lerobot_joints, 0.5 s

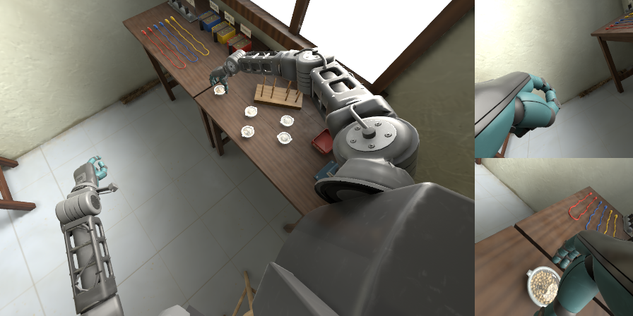R joints 50 61 -73 52 91 -27 -4, 592 -611 41, 0 1 -100, 99 -16 0, 78, tips 15 0 124, 21 93 125, 4 94 125, -12 94 122. L joints 46 13 -49 65 30 -37 20, 719 22 126, 25 -21 -95, -88 35 -31, 0, tips 33 -78 95, 29 -110 122, 6 -40 64, -10 -38 59. Torso joints 409. Base. Camera 186 -49 767, 17 -32 -93, -88 -47 0
{"right_j1.pos": 49.9, "right_j2.pos": 61.4, "right_j3.pos": -73.1, "right_j4.pos": 52.1, "right_j5.pos": 90.6, "right_j6.pos": -27.0, "right_j7.pos": -4.4, "right_grip.pos": 81, "right_thumb_x.pos": 15.5, "right_thumb_y.pos": 0.2, "right_thumb_z.pos": 124.3, "right_index_x.pos": 21.2, "right_index_y.pos": 93.3, "right_index_z.pos": 125.4, "right_middle_x.pos": 3.9, "right_middle_y.pos": 93.5, "right_middle_z.pos": 125.1, "right_ring_x.pos": -12.5, "right_ring_y.pos": 93.8, "right_ring_z.pos": 121.7, "left_j1.pos": 45.8, "left_j2.pos": 12.9, "left_j3.pos": -49.3, "left_j4.pos": 64.6, "left_j5.pos": 29.9, "left_j6.pos": -36.8, "left_j7.pos": 19.5, "left_grip.pos": 0, "left_thumb_x.pos": 32.8, "left_thumb_y.pos": -78.4, "left_thumb_z.pos": 94.8, "left_index_x.pos": 28.8, "left_index_y.pos": -109.6, "left_index_z.pos": 121.5, "left_middle_x.pos": 5.6, "left_middle_y.pos": -40.2, "left_middle_z.pos": 64.0, "left_ring_x.pos": -9.9, "left_ring_y.pos": -37.5, "left_ring_z.pos": 58.6, "t1.pos": 408.8, "forward.pos": 0.0, "left.pos": 0.0, "turn_left.pos": 0.0}

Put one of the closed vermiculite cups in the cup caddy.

{"right_j1.pos": 49.6, "right_j2.pos": 58.3, "right_j3.pos": -75.1, "right_j4.pos": 47.2, "right_j5.pos": 95.7, "right_j6.pos": -24.8, "right_j7.pos": -9.3, "right_grip.pos": 81, "right_thumb_x.pos": 15.4, "right_thumb_y.pos": 0.2, "right_thumb_z.pos": 124.2, "right_index_x.pos": 21.2, "right_index_y.pos": 92.8, "right_index_z.pos": 125.4, "right_middle_x.pos": 3.9, "right_middle_y.pos": 93.7, "right_middle_z.pos": 125.1, "right_ring_x.pos": -12.5, "right_ring_y.pos": 93.5, "right_ring_z.pos": 121.7, "left_j1.pos": 45.8, "left_j2.pos": 12.9, "left_j3.pos": -49.3, "left_j4.pos": 64.6, "left_j5.pos": 29.9, "left_j6.pos": -36.8, "left_j7.pos": 19.5, "left_grip.pos": 0, "left_thumb_x.pos": 32.1, "left_thumb_y.pos": -78.8, "left_thumb_z.pos": 95.0, "left_index_x.pos": 28.8, "left_index_y.pos": -109.3, "left_index_z.pos": 121.7, "left_middle_x.pos": 5.6, "left_middle_y.pos": -39.9, "left_middle_z.pos": 63.9, "left_ring_x.pos": -9.9, "left_ring_y.pos": -37.5, "left_ring_z.pos": 59.3, "t1.pos": 408.6, "forward.pos": -0.1, "left.pos": -0.2, "turn_left.pos": 0.0}
